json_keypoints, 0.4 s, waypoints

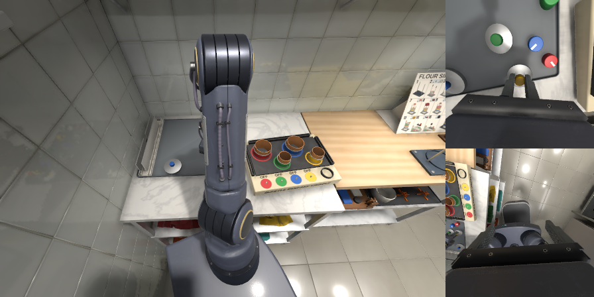R 369 -79 463, 0 0 -100, 0 -100 0, 110. L 131 492 56, 0 0 -100, 79 -61 0, 20. Base. Head 68 52. Camera 0 71 717, 23 57 -79, 93 -37 0
{"right": {"points": [369.3, -78.4, 583.3, 369.0, -13.7, 463.2, 369.0, -143.7, 463.4]}, "left": {"points": [131.9, 492.0, 176.2, 147.5, 479.3, 56.1, 115.4, 504.0, 56.2]}, "base": [0.0, 0.0, 0.000], "head": [1.186, 0.909]}

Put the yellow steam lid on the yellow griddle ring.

{"right": {"points": [368.5, -79.3, 583.5, 368.2, -14.4, 463.5, 368.2, -144.4, 463.6]}, "left": {"points": [181.5, 473.7, 250.7, 195.8, 462.4, 130.6, 166.4, 485.7, 130.8]}, "base": [0.2, 0.4, -0.001], "head": [1.184, 0.908]}
